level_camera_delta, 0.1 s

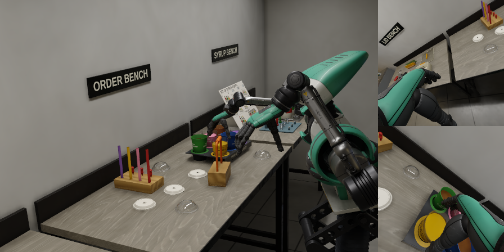R 122 602 2048, -3 100 -1, -85 -2 53, 96, tips 15 -12 123, 21 106 124, 4 106 125, -13 106 122, -28 105 102. L 188 384 1159, 0 100 0, 99 0 -13, 96, tips 15 12 123, 21 -106 124, 4 -106 125, -13 -107 122, -28 -104 102. Base. Camera 751, -1 26 97, 100 5 0

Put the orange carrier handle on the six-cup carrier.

R497487461500494500500t500499500i500500500m500500500r500499500l500500500 L500500500 B500500500
